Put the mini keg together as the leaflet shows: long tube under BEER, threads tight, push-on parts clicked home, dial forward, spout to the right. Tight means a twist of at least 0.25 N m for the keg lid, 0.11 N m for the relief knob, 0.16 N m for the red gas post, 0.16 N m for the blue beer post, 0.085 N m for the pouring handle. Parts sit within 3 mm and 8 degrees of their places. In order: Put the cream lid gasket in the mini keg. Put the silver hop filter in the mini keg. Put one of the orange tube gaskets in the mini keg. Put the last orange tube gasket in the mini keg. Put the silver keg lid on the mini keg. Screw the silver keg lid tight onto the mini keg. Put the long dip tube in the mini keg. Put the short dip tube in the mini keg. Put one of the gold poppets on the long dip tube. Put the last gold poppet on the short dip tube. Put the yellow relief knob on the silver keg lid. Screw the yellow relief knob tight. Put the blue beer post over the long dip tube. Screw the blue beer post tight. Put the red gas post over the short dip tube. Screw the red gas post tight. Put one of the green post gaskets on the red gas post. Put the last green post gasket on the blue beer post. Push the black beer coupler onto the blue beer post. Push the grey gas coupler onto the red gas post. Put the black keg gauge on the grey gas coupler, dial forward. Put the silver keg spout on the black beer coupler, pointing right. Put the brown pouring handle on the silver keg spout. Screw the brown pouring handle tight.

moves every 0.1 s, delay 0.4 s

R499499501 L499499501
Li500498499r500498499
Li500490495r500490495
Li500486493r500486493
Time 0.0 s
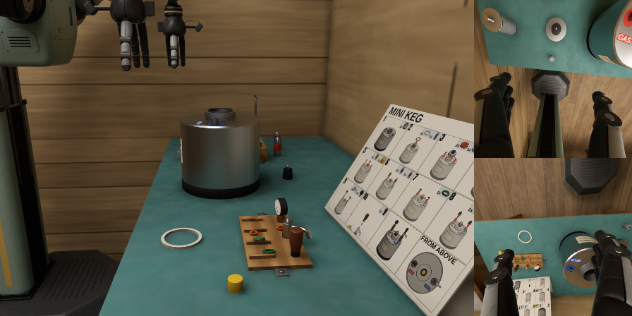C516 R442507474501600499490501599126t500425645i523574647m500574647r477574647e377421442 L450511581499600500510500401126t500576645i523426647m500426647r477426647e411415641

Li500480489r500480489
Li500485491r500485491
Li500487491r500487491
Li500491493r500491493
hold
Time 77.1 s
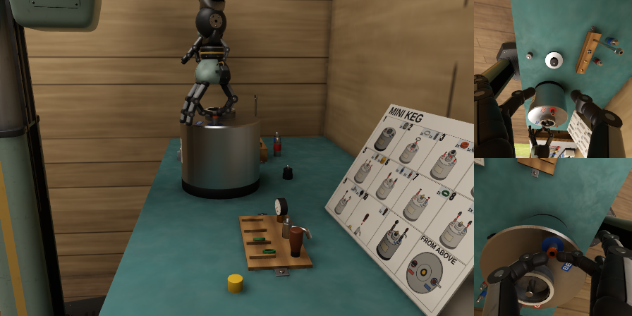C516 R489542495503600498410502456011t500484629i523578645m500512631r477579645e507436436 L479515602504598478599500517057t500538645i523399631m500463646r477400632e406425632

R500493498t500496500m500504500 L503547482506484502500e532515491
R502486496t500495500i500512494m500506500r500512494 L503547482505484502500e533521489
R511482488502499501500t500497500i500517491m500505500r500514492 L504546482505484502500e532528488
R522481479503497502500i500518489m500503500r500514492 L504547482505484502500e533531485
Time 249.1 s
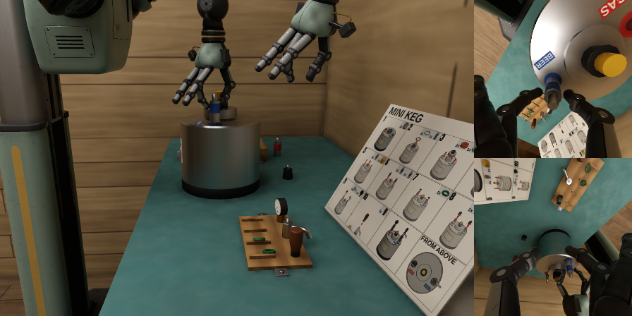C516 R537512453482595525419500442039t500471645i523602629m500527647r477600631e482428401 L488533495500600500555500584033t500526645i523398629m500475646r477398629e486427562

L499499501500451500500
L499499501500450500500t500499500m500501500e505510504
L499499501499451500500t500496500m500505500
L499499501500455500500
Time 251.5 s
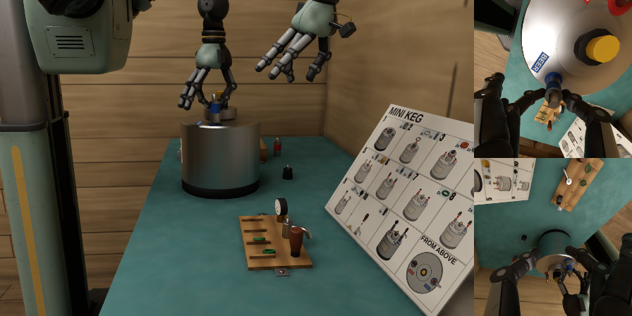C516 R537512453482595525419500442039t500471645i523602629m500527647r477600631e482428401 L488533495500600500596500527021t500521644i523419644m500482646r477419644e484423560

L499499503500549499500
L500499503500545500500
L500499503500528500500e495493496
L500499503500510499500
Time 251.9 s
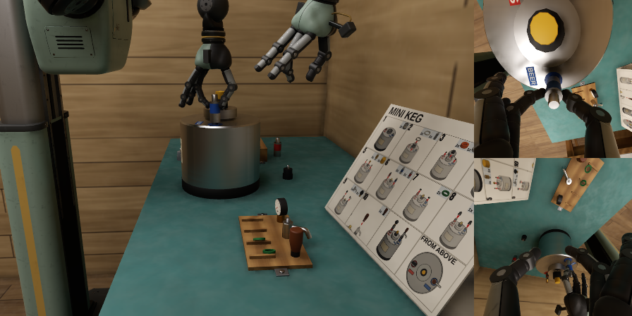C516 R537512453482595525419500442039t500471645i523602629m500527647r477600631e482428401 L488534495500600500584500445021t500521644i523420645m500482646r477420645e481418557

hold
hold
Lt500489497m500516494r500501500
Lt500496499m500505498
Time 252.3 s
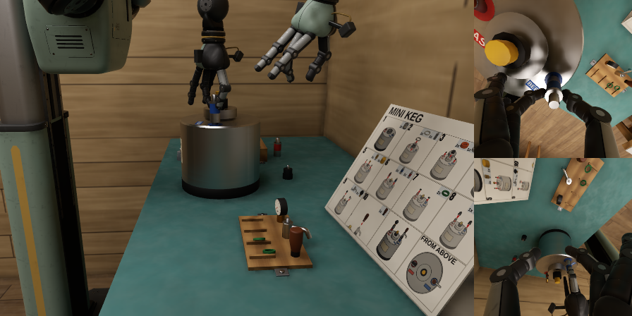C516 R537512453482595525419500442039t500471645i523602629m500527647r477600631e482428401 L487534495500600500559500419021t500521644i523420645m500483646r477420645e478415556

L500499502t500501500m500499500r500499500
Lr500499500
Lm500499500
Lt500501500
Lt500503500m500497500
hold
Lt500503499
Lt500501500i500492496m500497500r500493496
L499499501500496500500i500487492r500488493
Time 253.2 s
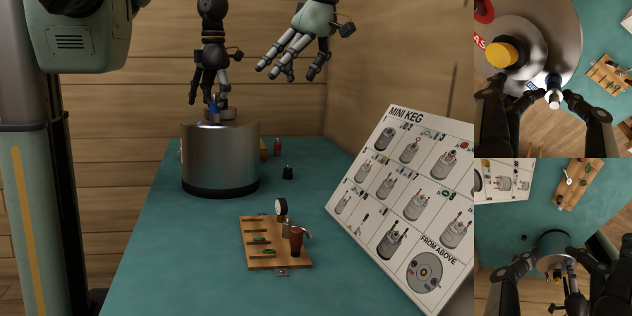C516 R537512453482595525419500442039t500471645i523602629m500527647r477600631e482428401 L488534495500600500559500420026t500524645i523420645m500480646r477420645e478415556

L499499501500479500500i500487492r500487492
L498499500499460500500i500489492r500487491
L498500500499452500500i500489491m500499500r500489492
L499500501500451501500i500491493r500491493e507511504
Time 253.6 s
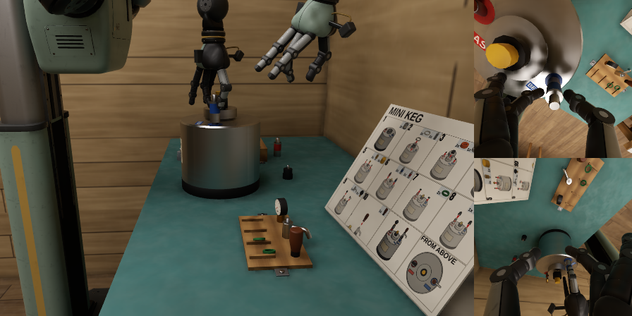C516 R537512453482595525419500442039t500471645i523602629m500527647r477600631e482428401 L488533495500600500561500421032t500527644i523414642m500477646r477415642e478415556

L499499501500450501500
L499499500500451500500r500497497
L499499500500451500500i500499499e507511503
L499499501500451500500
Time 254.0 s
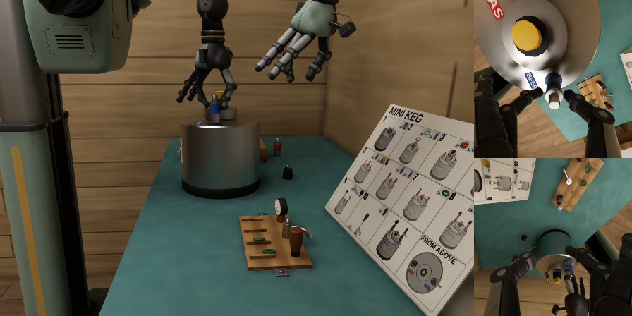C516 R537512453482595525419500442039t500471645i523602629m500527647r477600631e482428401 L488534495500600500597500477033t500526645i523401632m500476646r477400632e482420559

L498500501500451500500r500497497
L499500501500450500500e506511503
L500499500500451500500
L499499500500451500500
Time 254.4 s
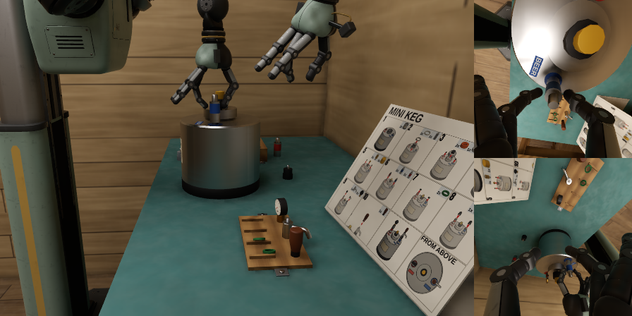C516 R537512453482595525419500442039t500471645i523602629m500527647r477600631e482428401 L488533495500600500587500550033t500526645i523398630m500475646r477400632e485424561

L499499501499450500500e505510504
L499500501499451500500
L499499501500452500500
L499499501500451500500t500499500m500501500r500498498e504510502
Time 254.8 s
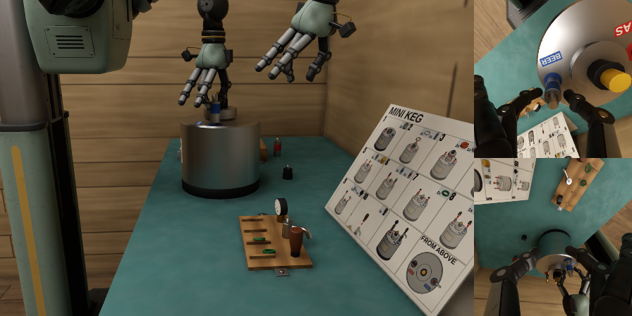C516 R537512453482595525419500442039t500471645i523602629m500527647r477600631e482428401 L488533495500600500529500596033t500526645i523397629m500475646r477400631e487430562

L499499501500450500500t500496500m500504500
L499500501500454500500
L499500501499472500500t500496500m500504500
L499499501499491500500t500496500m500504500
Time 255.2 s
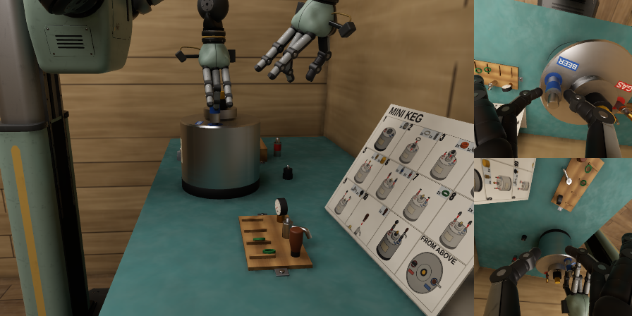C516 R537512453482595525419500442039t500471645i523602629m500527647r477600631e482428401 L488533495500600500464500593033t500526645i523397629m500475646r477400631e489434563

Lt500501500m500504500
L498499501500503500500t500499500m500500501
L498500500500521500500t500494498i500502502m500508497r500498498e497493498
L498500500500540500500t500488496i500506505m500517493r500501501
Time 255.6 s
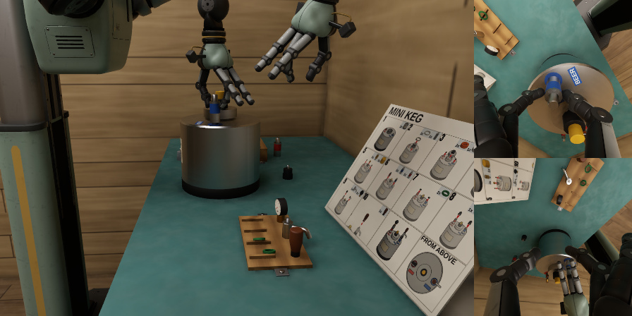C516 R537512453482595525419500442039t500471645i523602629m500527647r477600631e482428401 L488533495500600500421500562026t500523645i523397629m500479646r477400632e490437564

L498499501500548499500t500485494m500523490r500504504
L499499502500549499500i500506505m500520492r500506505
L499499502500550500500t500486495i500506505m500520492r500507505e495489496
L499498501501550500500i500506505r500506505
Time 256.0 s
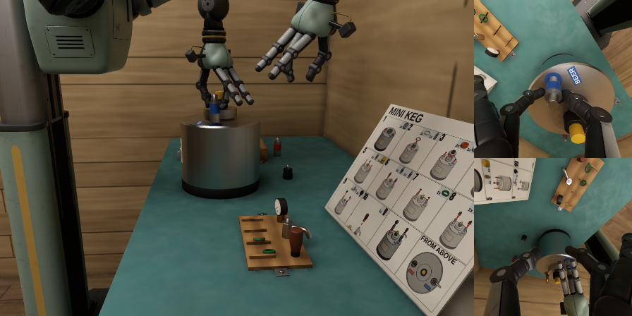C516 R537512453482595525419500442039t500471645i523602629m500527647r477600631e482428401 L488534495500600500444500583022t500522645i523399631m500482646r477401633e489434564

L499499501500550499500i500507505
L498499501500549499500r500504502
L499498501500549500500e494488495
L499499501500549500500i500503502r500499500
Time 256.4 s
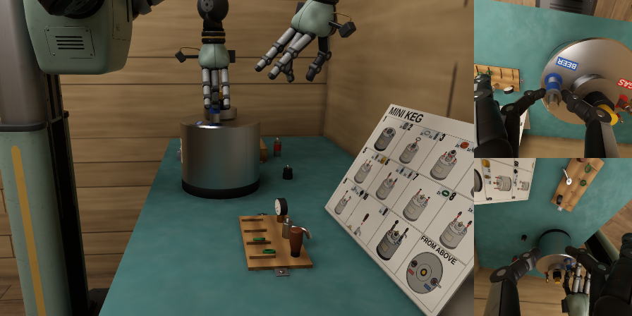C516 R537512453482595525419500442039t500471645i523602629m500527647r477600631e482428401 L488534495499600500507500600021t500521644i523405636m500482646r477407637e487430562

L498499501500549499500
L498499501500550499500
L499499501500550500500t500486495r500499499e493489494
L498499501500550500500r500502501
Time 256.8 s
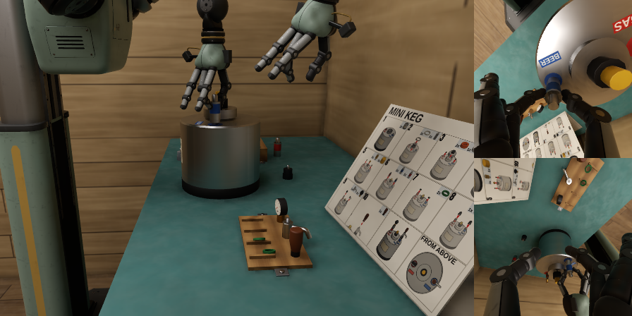C516 R537512453482595525419500442039t500471645i523602629m500527647r477600631e482428401 L488534495499600500579501561021t500521644i523411640m500482646r477415643e485425561

L498499501500550499500
L498499501500549499500r500504502
L499499502500550499500e492489493
L499499502500546500500r500504502
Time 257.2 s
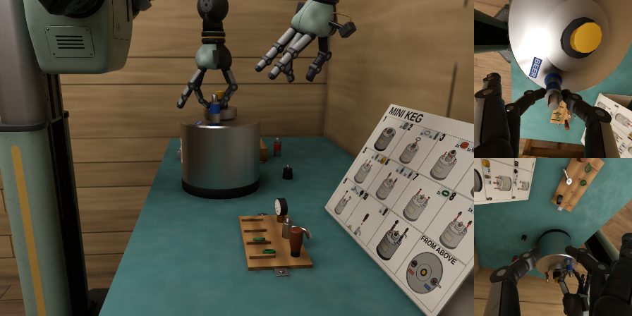C516 R537512453482595525419500442039t500471645i523602629m500527647r477600631e482428401 L488534495499600500599501489021t500521644i523413641m500483646r477413641e482421559

L498498501500528500500
Lr500504502
L498499501500501499500
hold
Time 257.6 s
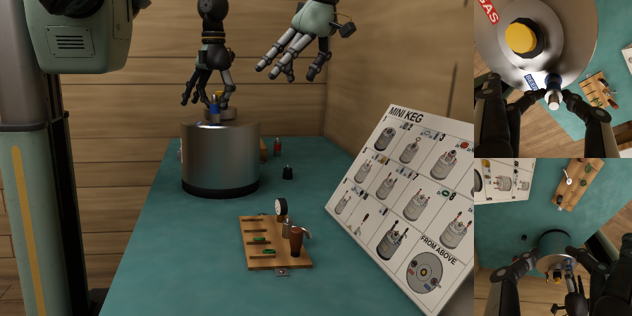C516 R537512453482595525419500442039t500471645i523602629m500527647r477600631e482428401 L488534495500600500566500425021t500521644i523413641m500483646r477416643e479416556

hold
Lt500489496m500515494r500501500
Lt500496499m500505499
Lt500501500m500499500r500499500
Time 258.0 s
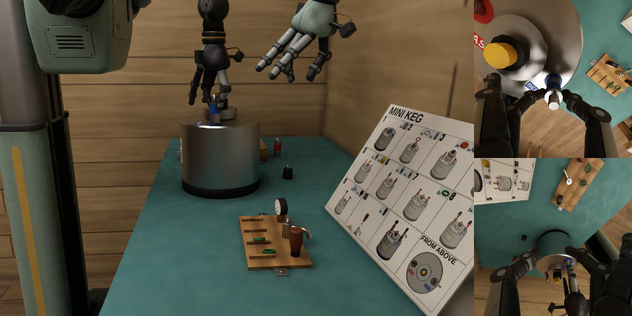C516 R537512453482595525419500442039t500471645i523602629m500527647r477600631e482428401 L488534495500600500560500420021t500521644i523413641m500483646r477420644e479416556

hold
Lt500501500m500499500
hold
Lt500502500m500497500
Lt500503500
hold
Li500496497m500498500r500494496
L499499501500497500500i500492494m500498500r500489494
L499499501500479500500i500488491m500498500r500488492
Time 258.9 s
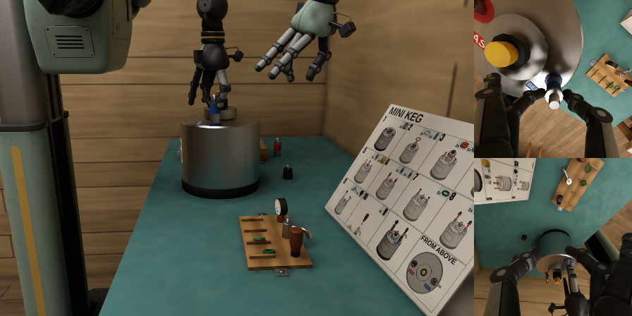C516 R537512453482595525419500442039t500471645i523602629m500527647r477600631e482428401 L488534495500600500560500420027t500524645i523413641m500480646r477419645e479416556

L499499501500460500500i500490492m500498500r500488492
L499499500499452500500i500492493e507510505
L499500501499451500500i500495496r500493495
L498500501500450501500i500496497
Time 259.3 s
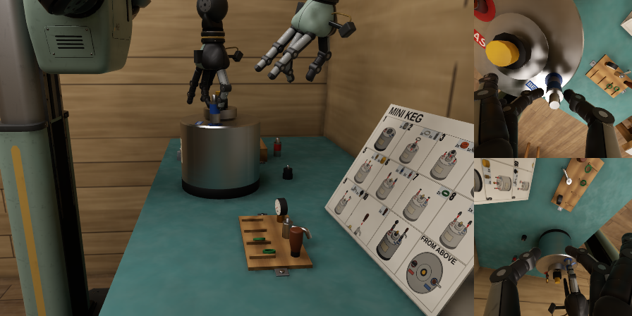C516 R537512453482595525419500442039t500471645i523602629m500527647r477600631e482428401 L488534495500600500570500429032t500526645i523407637m500477646r477409639e479417557

L499499500500451501500r500496497e507511504
L499499500500451500500
L499499500500451500500r500496496
L499500500500450500500r500496496e507511505
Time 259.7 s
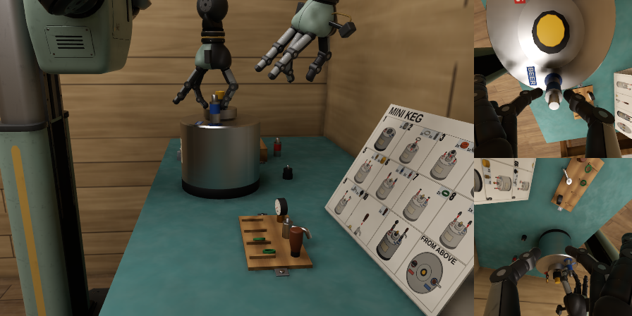C516 R537512453482595525419500442039t500471645i523602629m500527647r477600631e482428401 L488534495500600500600500496033t500526645i523398629m500476646r477403634e483422559

L499500501500451500500
L499499501500451500500
L499499501500450500500e505510504
L499499501499451500500
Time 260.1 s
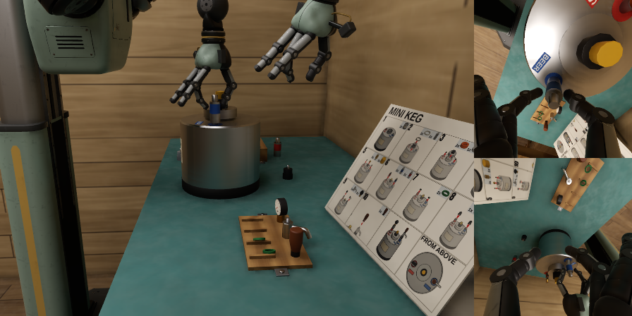C516 R537512453482595525419500442039t500471645i523602629m500527647r477600631e482428401 L488534495500600500569500572033t500526645i523397629m500476646r477399630e485426561

L499499501500450500500
L499499501500451500500e505510502
L499500501500451500500t500498500m500501500
L499500501499451500500t500495500m500504500e504509503
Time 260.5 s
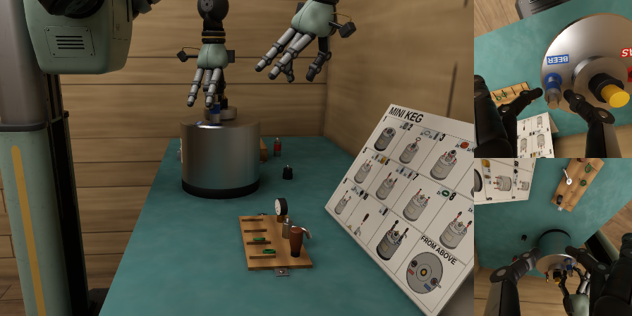C516 R537512453482595525419500442039t500471645i523602629m500527647r477600631e482428401 L488534495500600500501500600033t500526645i523397629m500476646r477397629e488431563

L499500501499454500500
L499499501500472500500t500495500m500504500
L499499501500491500500t500495500m500504500
Lt500501500m500504500
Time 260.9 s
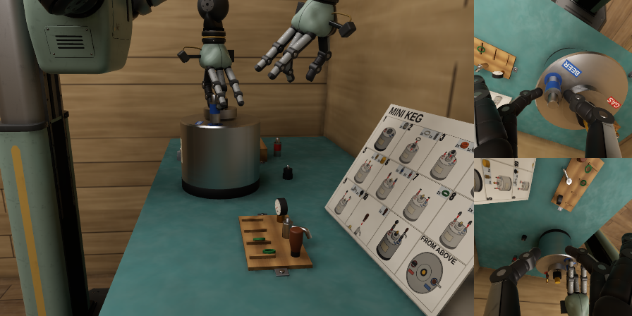C516 R537512453482595525419500442039t500471645i523602629m500527647r477600631e482428401 L488534495500600500432500573029t500524645i523397629m500477646r477397629e490435564

L499499500500504500500t500495498i500501501m500507498r500501502
L499499500500521500500t500489496i500504503m500515494r500504504
L498500501500540500500t500484494i500507506m500521491r500506505
L498499501500548499500i500506505r500508506e495489497
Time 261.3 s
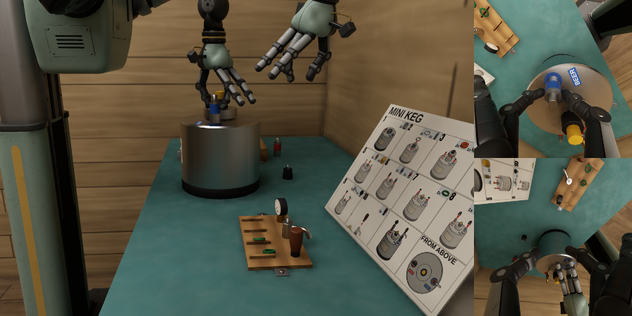C516 R537512453482595525419500442039t500471645i523602629m500527647r477600631e482428401 L488534495500600500421500561025t500522645i523397629m500479647r477397629e490437564

L498499501500550499500t500485495i500506505m500521492r500508506
L498499501500550500500i500506505r500505504
L498499501500549500500i500507505r500502501e495490496
L498499501500549500500
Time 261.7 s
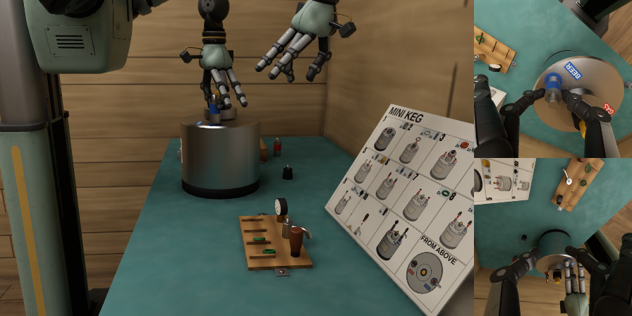C516 R537512453482595525419500442039t500471645i523602629m500527647r477600631e482428401 L488534495500600500469500595022t500521644i523404635m500481646r477407637e489434563

L498499501500549499500
L498499501500550499500i500503502r500504502e495490495
L498499501501550500500r500506503
L498499502501549500500
